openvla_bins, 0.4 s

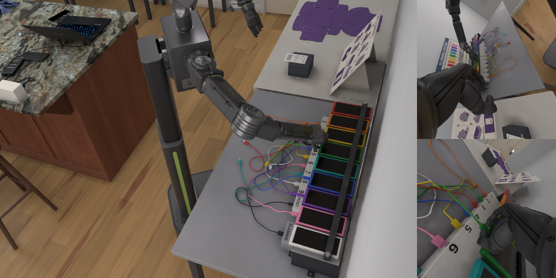R 451 35 1678, 28 69 66, 32 -72 62, 3, tips 17 28 91, 16 48 91, 6 38 53, -9 36 47, -18 35 43. L 229 -498 1932, 45 61 65, -5 -71 70, 15, tips 14 -20 91, 14 -59 92, 6 -37 62, -8 -34 56, -17 -33 50. Base. Camera 1370, -11 -69 -71

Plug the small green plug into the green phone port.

122 128 131 127 130 133 20 129 115 134 126 141 135 128 128 128 128 128 128 128 128 128 128 128 128 128 128 128 48 128 128 128 128 128 128 128 128 128 128 128 128 128 128 128 128 128 128
